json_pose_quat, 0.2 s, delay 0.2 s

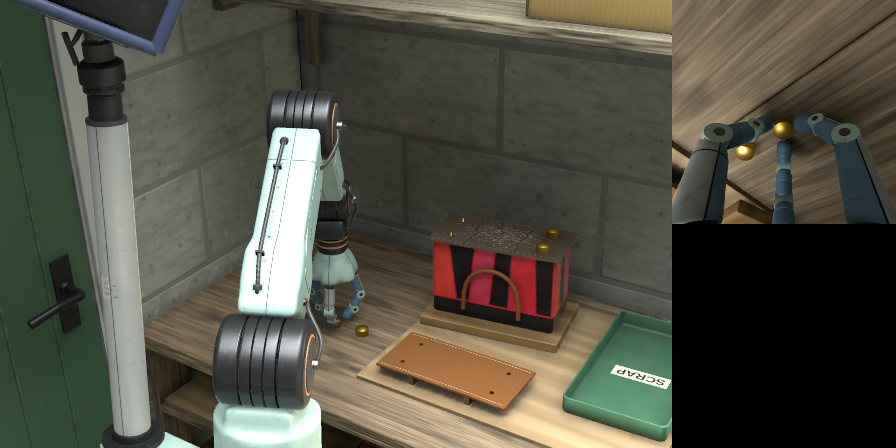R 489 257 20, 0 1 -100, 91 41 0, 28, tips 0 -23 146, 19 10 146, -18 11 146. Base. Camera -788 -693 990, 73 53 -44, 57 -82 -5
{"arm": {"position": [0.489, 0.257, 0.020], "rotation": [0.003, -0.544, -0.839, -0.003], "gripper": 0.028, "thumb": [0.000, -0.023, 0.146], "index": [0.019, 0.010, 0.146], "middle": [-0.018, 0.011, 0.146]}, "base": [0.000, 0.000, 0.000]}

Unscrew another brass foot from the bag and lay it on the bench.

{"arm": {"position": [0.500, 0.232, 0.087], "rotation": [-0.024, -0.708, -0.704, -0.051], "gripper": 0.038, "thumb": [0.000, -0.027, 0.147], "index": [0.023, 0.013, 0.147], "middle": [-0.023, 0.014, 0.146]}}
